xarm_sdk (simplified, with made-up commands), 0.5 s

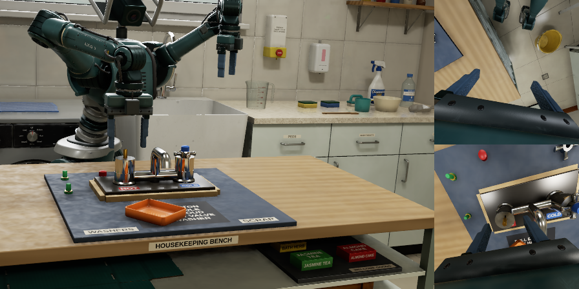R 350 -594 136, 0 0 -100, 77 64 0, 69. L 417 -9 277, 0 0 -100, 0 100 0, 110. Base. Camera 1015 -1974 458, -29 93 -20, 95 31 6
right.set_servo_cartesian([350.1, -593.8, 136.3, 179.9, -0.1, 129.6])
right.set_gripper_position(534)
left.set_servo_cartesian([416.6, -8.7, 277.3, -179.9, 0.1, -179.9])
left.set_gripper_position(850)
base.move(0.0, 0.0, 0.0)

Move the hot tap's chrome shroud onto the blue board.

right.set_servo_cartesian([348.7, -599.4, 86.9, 180.3, 0.1, 129.6])
left.set_servo_cartesian([416.8, -8.6, 277.1, -180.0, 0.0, -179.9])
base.move(-0.1, 0.2, 0.0)
